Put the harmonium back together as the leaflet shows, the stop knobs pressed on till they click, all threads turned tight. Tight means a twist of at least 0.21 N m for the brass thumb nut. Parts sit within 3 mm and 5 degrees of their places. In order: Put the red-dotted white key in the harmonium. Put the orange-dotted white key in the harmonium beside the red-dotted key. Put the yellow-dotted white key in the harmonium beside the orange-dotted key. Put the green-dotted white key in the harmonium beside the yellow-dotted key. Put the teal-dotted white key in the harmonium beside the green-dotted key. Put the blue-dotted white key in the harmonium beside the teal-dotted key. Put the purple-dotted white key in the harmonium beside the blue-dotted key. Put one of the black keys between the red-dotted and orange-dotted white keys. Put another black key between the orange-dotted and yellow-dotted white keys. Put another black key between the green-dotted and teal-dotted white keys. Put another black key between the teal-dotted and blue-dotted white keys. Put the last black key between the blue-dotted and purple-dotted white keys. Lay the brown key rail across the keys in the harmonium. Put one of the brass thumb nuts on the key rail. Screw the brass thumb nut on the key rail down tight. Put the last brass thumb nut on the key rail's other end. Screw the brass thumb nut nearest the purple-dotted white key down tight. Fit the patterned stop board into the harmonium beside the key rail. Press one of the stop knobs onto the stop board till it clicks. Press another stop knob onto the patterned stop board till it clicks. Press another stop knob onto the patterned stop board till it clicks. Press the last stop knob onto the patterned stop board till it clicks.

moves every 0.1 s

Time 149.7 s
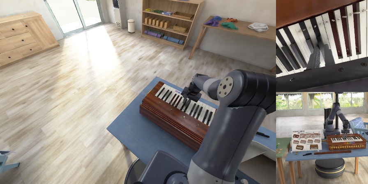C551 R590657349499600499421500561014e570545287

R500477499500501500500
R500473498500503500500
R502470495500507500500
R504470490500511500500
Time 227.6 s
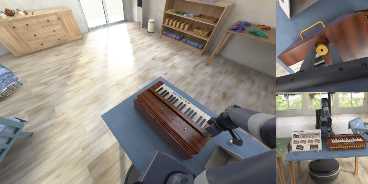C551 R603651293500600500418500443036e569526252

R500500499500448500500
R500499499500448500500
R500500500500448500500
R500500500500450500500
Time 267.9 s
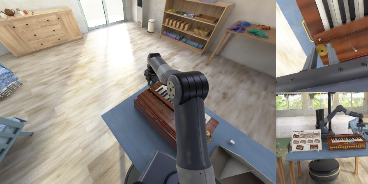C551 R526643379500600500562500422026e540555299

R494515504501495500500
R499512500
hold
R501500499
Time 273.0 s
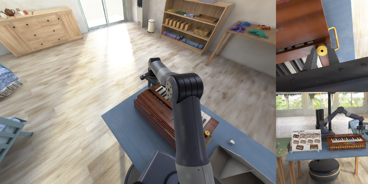C551 R528651381500600500443500582026e540560303

R502498501501555500500
R502498500500555500500
R502498500500555500500
R502498500500556500500
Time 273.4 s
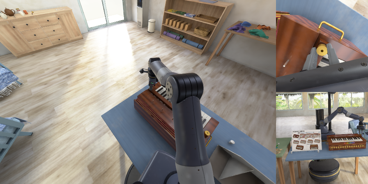C551 R528651381499600500521500598026e541560303

R502498500500556500500
R502498499500555500500
R502498499500552500500
R502498499500533500500
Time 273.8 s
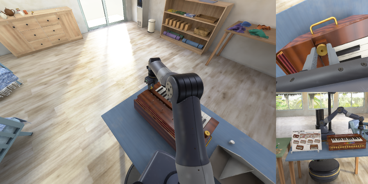C551 R528651381500600500585500552026e541560303

hold
R502498499500502500500
hold
hold
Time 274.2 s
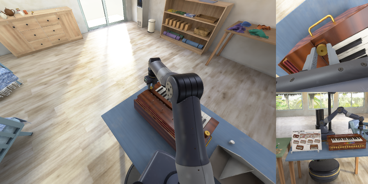C551 R528651381500600500591500543026e541560303

R501498499500500500510
hold
hold
R501499499
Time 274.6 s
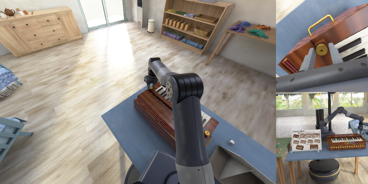C551 R528651381500600500591500542036e540560303

R501500499500496500500
R500500499500478500500
R500499499501458500500
R500499499501449500500
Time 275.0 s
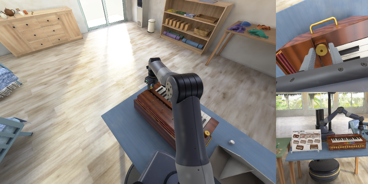C551 R528651381500600500572500569036e541560303

R501498498500448500500
R501499498500448500500
R500499499500448500500
R500499499500448500500
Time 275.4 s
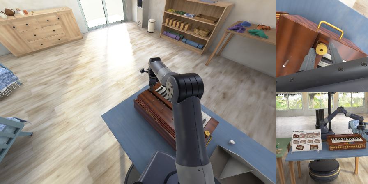C551 R528651381499600500503500600036e541560303

R500499499500448500500
R501499499501447500500
R500499499501448500500
R500499499500448500500
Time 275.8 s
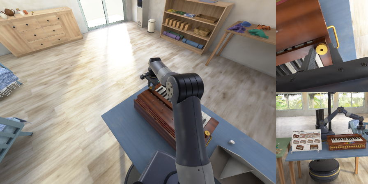C551 R528651381499600500431499573036e541560303

R500499499500448499500
R501499499501447500500
R500499499501448500500
R501499499500448500500
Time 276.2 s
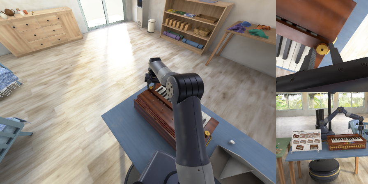C551 R528651381499600501400499504036e541560303

R500499498500447499500
R500499498500448499500
R500499499500448500500
R500499499500448500500
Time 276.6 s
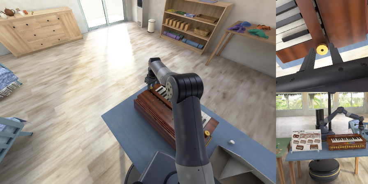C551 R528651381500600500427500432036e541561303

R501499499501448500500
R500499499501448500500
R500499499500448500500
R500499499500448500500
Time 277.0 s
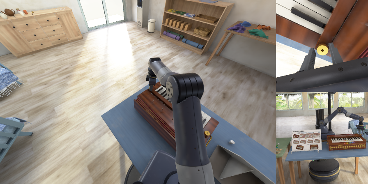C551 R528651381499600500497500400036e541560303

R501499499501448500500
R501499499501448500500
R500499499500451499500
R500500499500463499500
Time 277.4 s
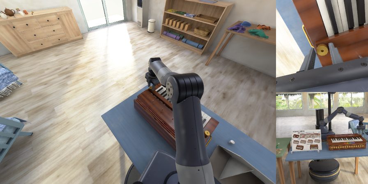C551 R528651381500600500567500426036e540561303

R500500499501476500500
R501499498501488500500
R501499498500496500500
R500499499
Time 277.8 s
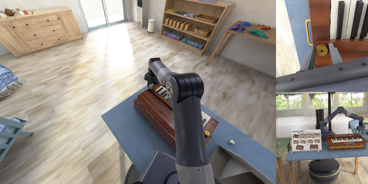C551 R528651381500600500583500444036e541560303

hold
R500499499500501500464
hold
hold
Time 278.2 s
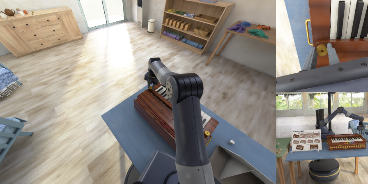C551 R528651381500600500582500443027e540561303

hold
R500499499500503500500
R500499499500522500500
R500499499500542501500
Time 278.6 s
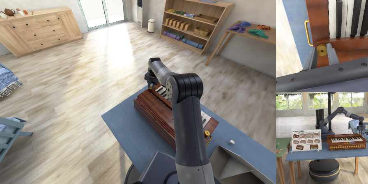C551 R528651381500600500574500432026e540561303

R500499499500552501500
R500499499500554500500
R500499499500554500500
R500499500500553500500
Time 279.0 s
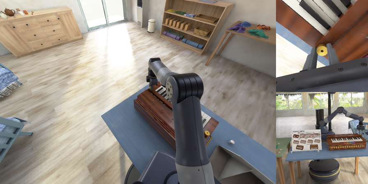C551 R528651381500600500504500400026e540560303

R500499500500554500500
R500499500500553501500
R500499500500553501500
R500499501500554500500
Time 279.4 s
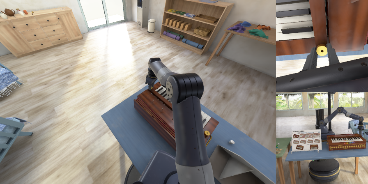C551 R528651381500600500430500428026e541560303

R500499501500554500500
R500498501501554501500
R500498501501554500500
R501498501501554500500
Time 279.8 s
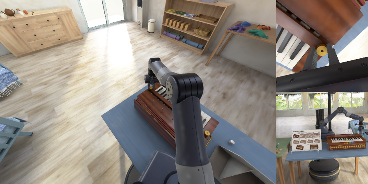C551 R528651381500600499400500500026e540561303

R501498501501554500500
R501498501501554500500
R501498501501554500500
R502498501501554500500
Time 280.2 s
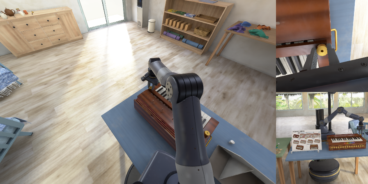C551 R528651381499600499431500572026e540561303

R502498501501554500500
R502498501501553500500
R502498500500554500500
R502498500500555500500
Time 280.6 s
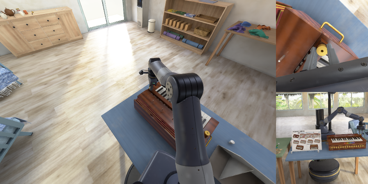C551 R528651381499600500504500600026e541561303

R502498500500554500500
R502498500500554500500
R502498499500554500500
R502498499500550500500
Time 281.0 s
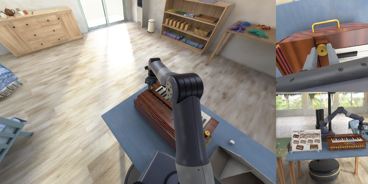C551 R528651381499600500575500566026e541560303

R502498499500531500500
R502498499500512500500
hold
hold
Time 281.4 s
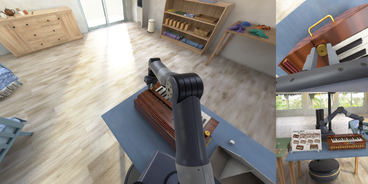C551 R528651381499600500591500542026e541560303

R502498499500499500510
hold
hold
hold
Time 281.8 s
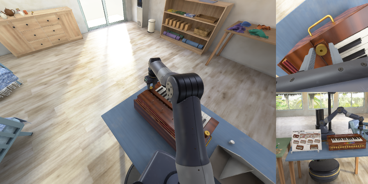C551 R528651381499600500591500542036e541560303

R500499499500496500500
R500499498500478500500
R500499498500459500500
R500499499500450500500
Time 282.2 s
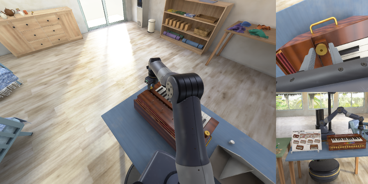C551 R528651381499600500573500569036e541560303

R500499499500448500500
R500499499501448500500
R500499499501448500500
R501499499500447500500
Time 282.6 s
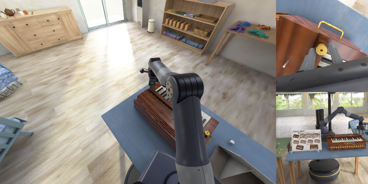C551 R528651381499600500504500600036e541560303

R501499499500447500500
R500499499501449500500
R500499499501448500500
R500499498500448499500
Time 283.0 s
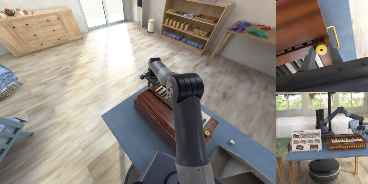C551 R528651381499600501432499573036e541560303

R501499499500447499500
R500499499500448500500
R500499499500448500500
R500499499500447500500
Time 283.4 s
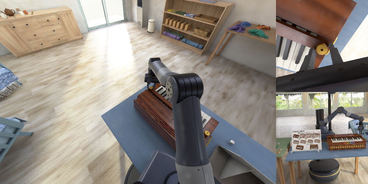C551 R528651381500600500400500504036e541561303

R500499499501447500500
R501499499501448500500
R501499498500449500500
R500499499500448499500
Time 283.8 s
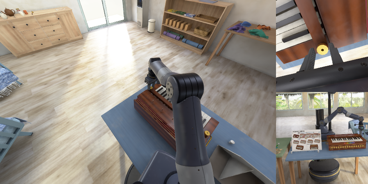C551 R528651381499600500426500433036e541560303

R500499499501447499500
R500499499500448500500
R501499499500448500500
R501499499500448500500
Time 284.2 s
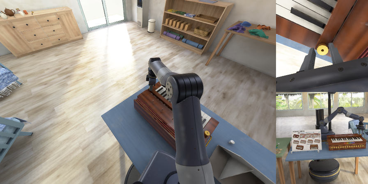C551 R528651381500600500496500400036e541561303

R500499498501448500500
R500499499501448500500
R500499499500451500500
R500500499500462500500
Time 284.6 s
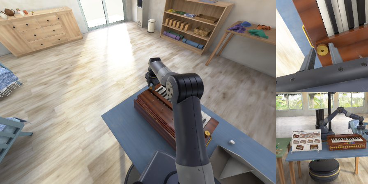C551 R528651381499600500567500426036e541561303

R500500499501476500500
R501499499501488500500
hold
hold
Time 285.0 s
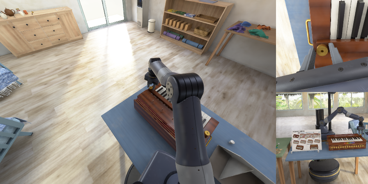C551 R528651381499600501582501443036e541560303

hold
R500499498500500500464
hold
R500499499
hold
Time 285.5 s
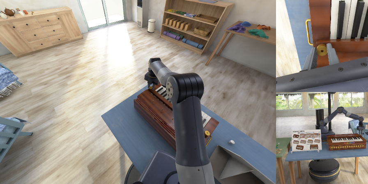C551 R528651381499600500582501443026e541560303

R500499499500512500500
R500499499500534500500
R500499499500548500500
R500499499500553500500
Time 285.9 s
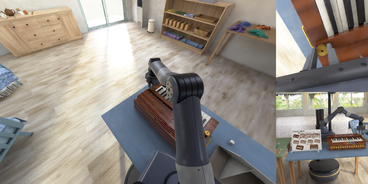C551 R528651381500600501551501414026e541560303

R500499499499553500500
R500499499499554501500
R500499500500553501500
R500499500500553500500
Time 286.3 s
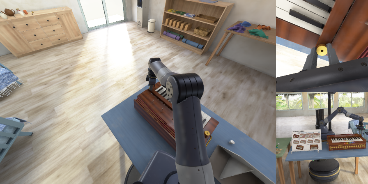C551 R528651381500600500474500404026e541560303

R500499500500554500500
R500499500500554501500
R500499501500554501500
R500499501500554501500
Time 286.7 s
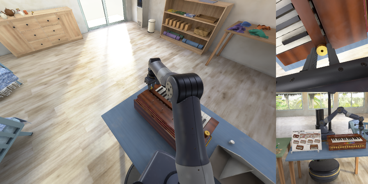C551 R528651381500600500412500453026e540561303

R500499501501553501500
R501499501501554500500
R501499501501554500500
R501499501501553500500
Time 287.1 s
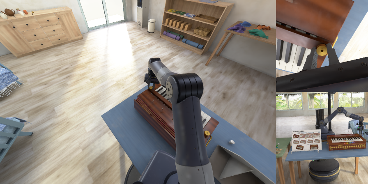C551 R528651381500600500405500530026e540561303

R501499501501554500500
R501499501500555500500
R502499501500554500500
R502499501501554500500
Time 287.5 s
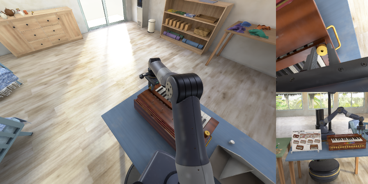C551 R528651381499600500456500590026e540561303

R502499500501554500500
R502498500500554500500
R502498500500554500500
R502498500500554500500
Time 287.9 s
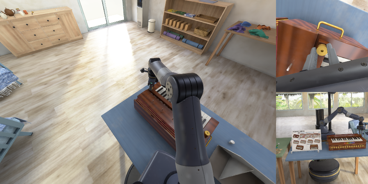C551 R528651381499600500534500594026e541561303

R502498500500554500500
R502498499500554500500
R502498499500542500500
R502498499500521500500
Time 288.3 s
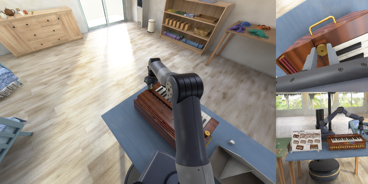C551 R528651381499600500588500547026e541560303

hold
hold
R502498499500499500510
hold
